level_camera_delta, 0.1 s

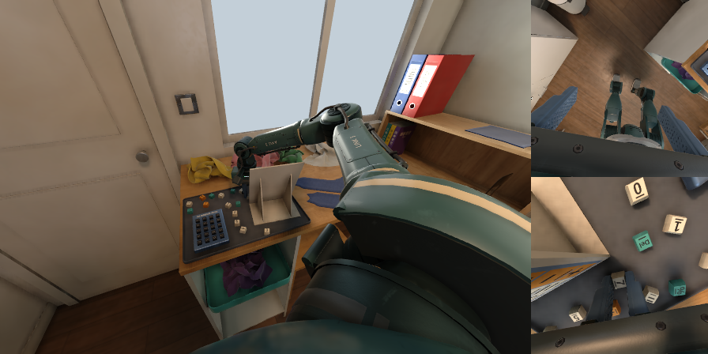R -65 475 531, 0 100 0, -100 0 6, 18. L -375 164 21, 0 100 0, 67 0 74, 110. Base. Head -48 36. Camera 499, 0 59 81, 100 0 0

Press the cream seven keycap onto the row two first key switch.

R500494500500500500497
